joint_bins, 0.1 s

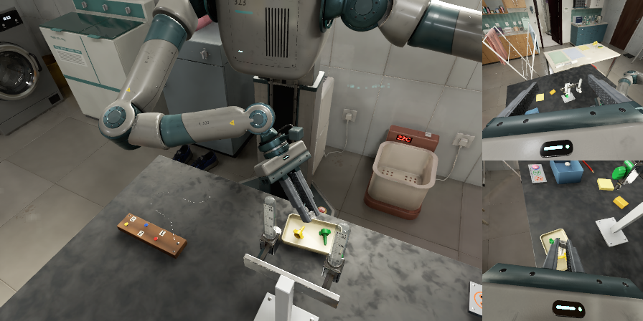R joints 63 5 -94 118 30 -70 -127, 431 235 889, 31 60 -74, 89 -45 0, 18. L joints 14 76 59 126 -70 93 24, 391 451 1381, 81 -41 -43, -40 -91 13, 128. Torso joints 737. Camera 895 314 1505, -64 -35 -68, -41 91 -7

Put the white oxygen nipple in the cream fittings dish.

128 128 128 128 129 128 127 0 128 128 128 128 128 128 128 255 128
